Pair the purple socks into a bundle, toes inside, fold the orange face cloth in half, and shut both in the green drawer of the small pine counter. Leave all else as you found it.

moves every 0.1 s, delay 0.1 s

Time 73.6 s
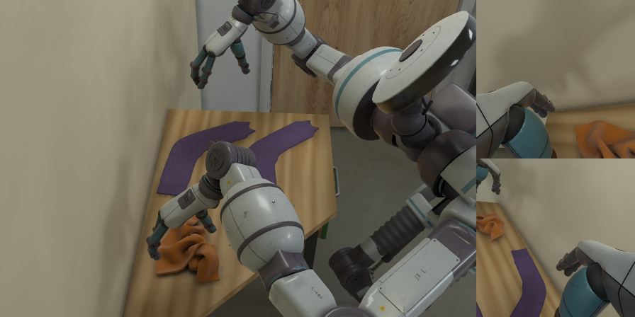C545 R493745583499600500409499458119t521486652i530630654m506630655e567775651 L471771458501600500590500543119t522514652i530370654m506370654e548728367

hold
R500498500 L500498500e499506502
R500493500e498496499 L500493500e499515503
R500486500e496491498 L500486500e500518506
R501480500e496485498 L500479500e501513508
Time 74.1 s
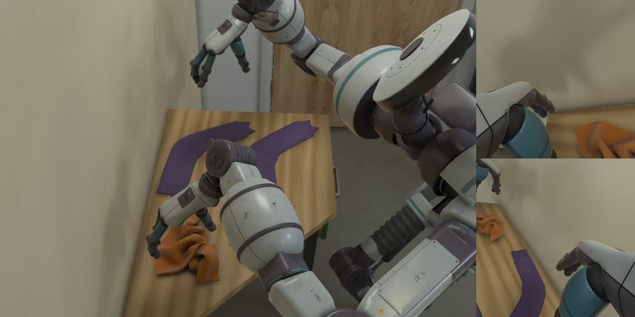C545 R493743584499600500409499458119t521486652i530630654m506630655e566774651 L471769458501600500590499543119t522514652i530370654m506370654e548731368

R501475500e496480499 L500475500e501507509
R500471500500500501500e494476500 L500471500499500501500e500504510
R500472500e494476500 L500472500e500500510
R500476500e496478500 L500476500e501496508
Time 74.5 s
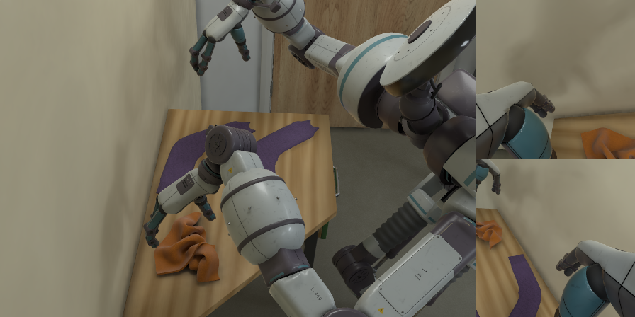C545 R493731584498600499409498458119t521486652i530630654m506630655e564766650 L471757458500600500590500543119t522514652i530370654m506370654e548734372

R500479500e497480500 L500478500e501494507
R500480500e497481500 L500481500e501494507
R500481500e498482499 L500481500e501493506
R500480500e498482499 L500480500e502492507
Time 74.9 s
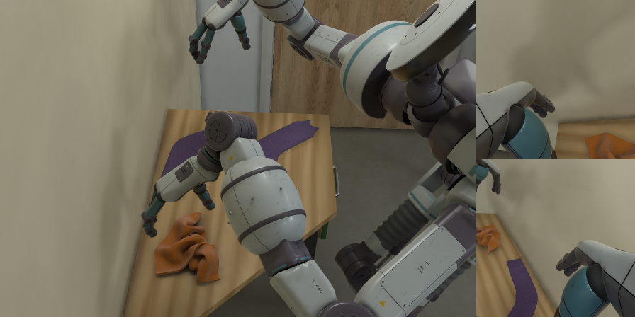C545 R493722584498600500409498458119t521486652i530630654m506630655e562758650 L471748458500600499590500543119t522514652i530370654m506370654e549732375

R500478500e497480499 L500478500e502492508
R500477500e497479499 L500477500e502492509
R500478500e498479499 L500478500e502492509
R500479500e498480499 L500479500e502493509
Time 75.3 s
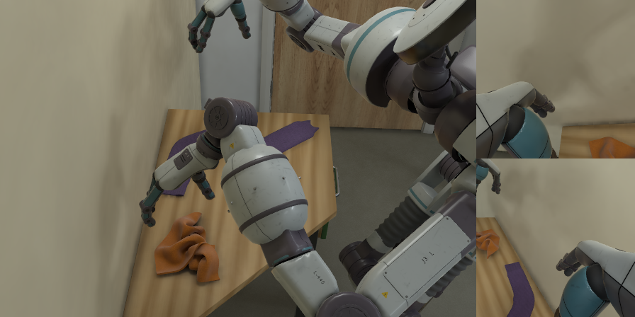C545 R493713584498600500409498458119t521486652i530630654m506630655e561749650 L471739458500600500590500543119t522514652i530370654m506370654e549729378

R500480500e498481499 L500481500e502496511
R499482500e499483498 L500484500e503499512
R499487500e502486497 L500489500500500500500e506502512
R500494500500500499500e501493497 Le505510513
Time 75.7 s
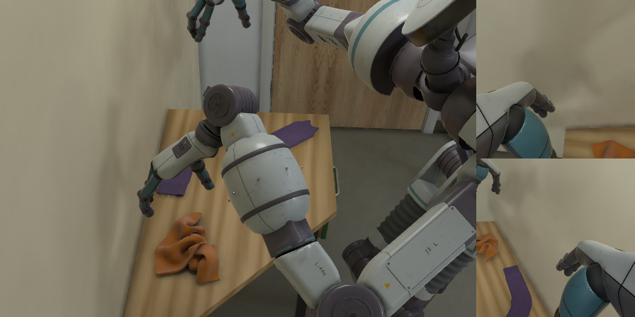C545 R493705584498600500409498458119t521486652i530630654m506630655e560741650 L471731458500600500590500543119t522514652i530370654m506370654e550727382

R500499500 L500500500500500499500
L500503500
R499499500
hold
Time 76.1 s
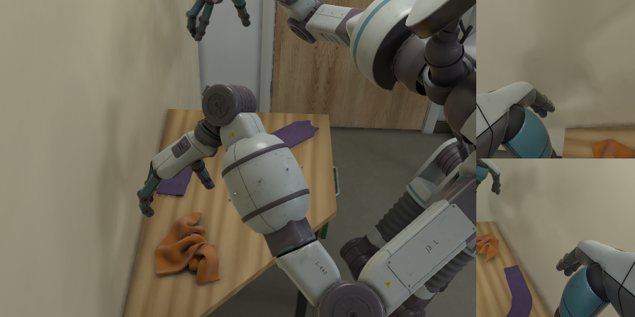C545 R493705584499600500409499458119t521486652i530630654m506630655e561740649 L471731458501600500590499543119t522514652i530370654m506370654e552730385

hold
B497501496
B491502485
B481505470
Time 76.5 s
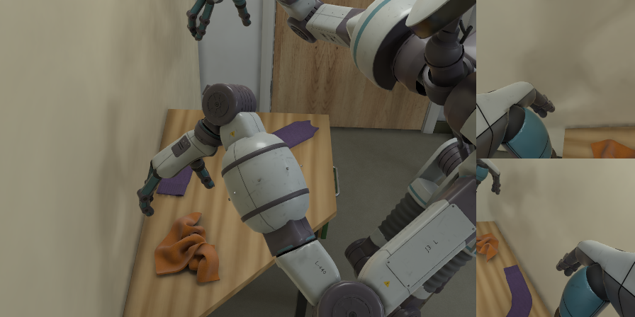C545 R493705584499600500409499458119t521486652i530630654m506630655e562740649 L471731459501600500591499542119t522514652i530370654m506370654e552730386

B472508455
B464511442
B458513433
B455515427
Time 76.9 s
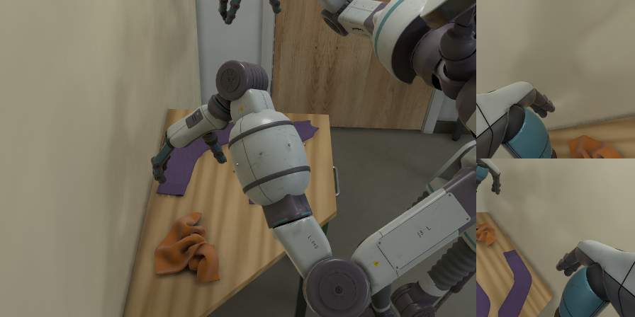C545 R518705606499600500404499471119t521486652i530630654m506630655e589740658 L479731485501600500596499529119t522514652i530370654m506370654e549730398

B454515425
B455515426
B458514431
B463512439
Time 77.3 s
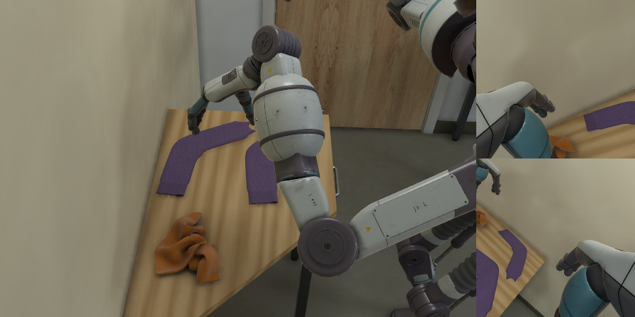C545 R563705630499600500400499493119t521486652i530630654m506630655e643740666 L498731520501600499600499508119t522514652i530370654m506370654e547730421

B469509450
B477506463
B487504478
hold
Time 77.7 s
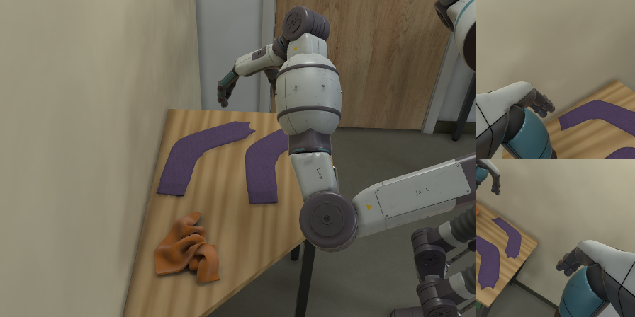C545 R593704640498600500400498506119t521486652i530630654m506630655e681740665 L514730540500600499600500495119t522514652i530370654m506370654e549730437

L496502500
hold
hold
hold
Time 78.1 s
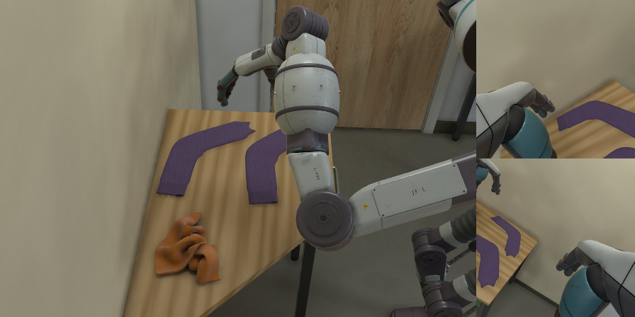C545 R592705640499600500400499507119t521486652i530630654m506630655e684740665 L513731540501600499600499494119t522514652i530370654m506370654e549730438

hold
hold
hold
hold
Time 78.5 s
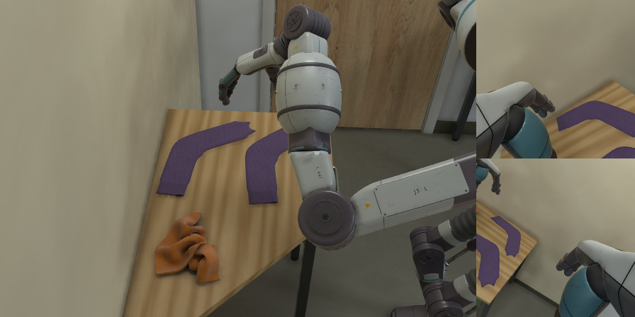C545 R593705640499600500400499507119t521486652i530630654m506630655e684740665 L514731541501600499600499494119t522514652i530370654m506370654e549730438

R499500500
R498501500
R494503499499499500500
R489505498e494503500
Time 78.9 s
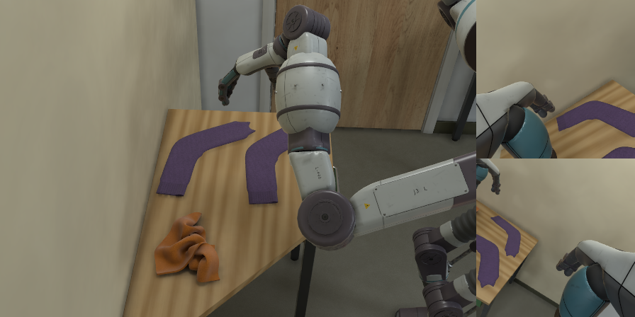C545 R592705640499600500400499506119t521486652i530630654m506630655e684740665 L514731541501600499600499494119t522514652i530370654m506370654e549730438

R485507497498498501500e490505498
R481508496498497501500e491505499
R478510495498497501500e490504499
R475512494498497501500e488505499
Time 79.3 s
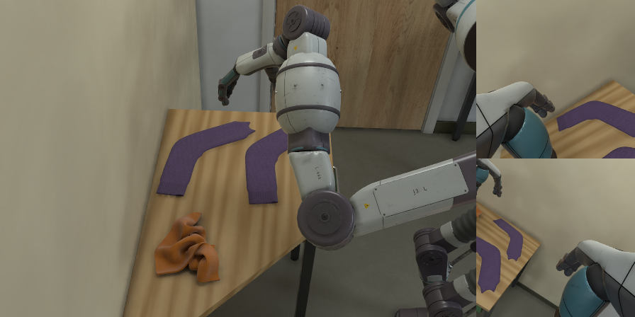C545 R586708639499600497400499503119t521486652i530630654m506630655e681741665 L514731541501600499600499494119t522514652i530370654m506370654e549730438

R471515492497496501500e486507498
R468517490497496502500e485508497
R466519489497496502500e484507497
R464520487497495502500e482507497
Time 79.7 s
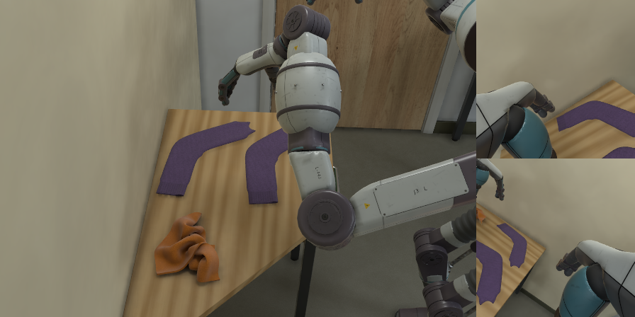C545 R573714635498600494400498498119t521486652i530630654m506630655e676742665 L514731541501600499600499494119t522514652i530370654m506370654e549729438

R462522485497495502500e480507496
R461524483498495502500e479507496
R460526480498495502500e479507496
R460528478499494502500e479507496
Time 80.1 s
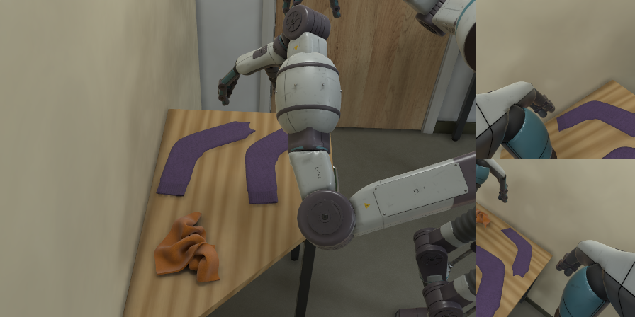C545 R557724629498599490401497490119t521486652i530630654m506630655e668744664 L514731541501600499600499494119t522514652i530370654m506370654e549729438

R461529477499494502500e478507495
R463530476499494502500e479507494
R464531475499495502500e479506494
R465532474500495502500e480505495
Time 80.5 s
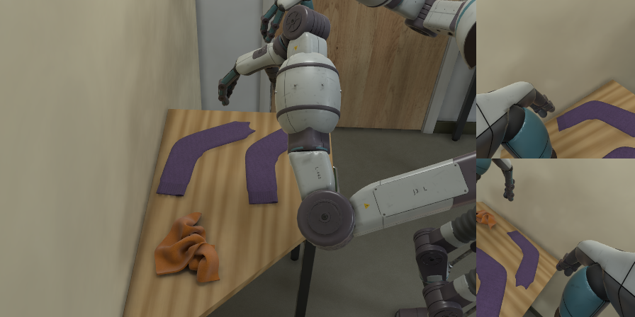C545 R541736619498599489402496482119t521486652i530630654m506630655e658745663 L514731541501600499600499494119t522514652i530370654m506370654e549730438

R468533473501494502500e480504495
R471532474501494502500e481503495
R473531475501495502500e483502496
R476531476502495502500e484500496
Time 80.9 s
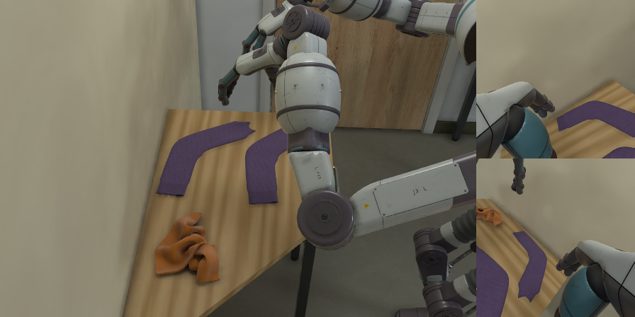C545 R528749609499600491404496474119t521486652i530630654m506630655e649746661 L514731541501600499600499494119t522514652i530370654m506370654e549730438

R479530477502495502500e485499497
R481528479502495502500e486499497
R484527480502495501500e487499497
R486523483502496501500e489498498
